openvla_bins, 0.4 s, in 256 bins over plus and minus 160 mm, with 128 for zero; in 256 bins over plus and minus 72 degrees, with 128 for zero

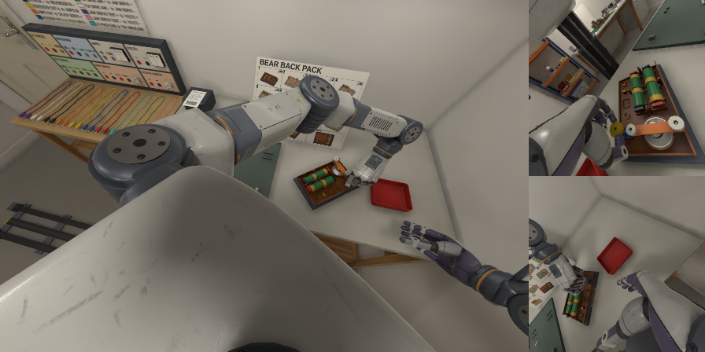R 381 151 471, -74 -26 62, 66 -10 75, 96, tips 15 -12 123, 21 106 124, 4 106 125, -13 107 122, -28 104 102. L 321 18 653, 0 50 87, 68 -63 36, 12, tips 18 -28 107, 17 -65 108, 6 -45 63, -10 -43 56, -22 -42 51. Base. Head 47 60. Camera 631, 0 -49 -87

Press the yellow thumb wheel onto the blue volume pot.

128 128 128 128 128 128 255 128 128 128 128 128 128 128 128 128 128 128 128 128 128 128 128 131 133 128 128 130 0 128 128 128 128 128 128 128 128 128 128 128 128 128 128 128 128 128 128 128 128
